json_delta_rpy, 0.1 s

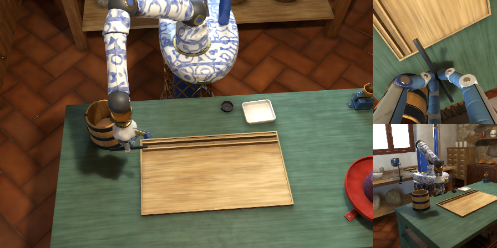R 518 -276 158, 8 -1 -100, 55 -83 5, 1, tips 0 -7 145, 11 7 146, -6 2 145. Base. Camera 1263 -118 1442, -54 4 -84, 8 100 0

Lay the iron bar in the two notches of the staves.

{"arm": {"position": {"x": -21.0, "y": -13.3, "z": 7.9}, "grip": 0.12}}
